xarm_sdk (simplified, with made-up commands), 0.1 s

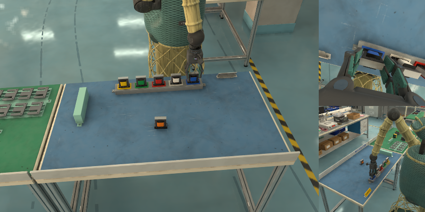R 512 -7 93, 1 0 -100, -9 -100 0, 59. Base. Camera 1687 -350 1027, -71 8 -70, 15 99 -4
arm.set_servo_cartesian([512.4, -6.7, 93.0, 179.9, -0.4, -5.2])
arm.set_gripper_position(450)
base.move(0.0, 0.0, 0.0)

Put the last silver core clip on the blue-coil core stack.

arm.set_servo_cartesian([512.6, -6.9, 94.9, 179.8, -0.4, -5.2])
arm.set_gripper_position(527)
base.move(0.1, 0.0, 0.0)
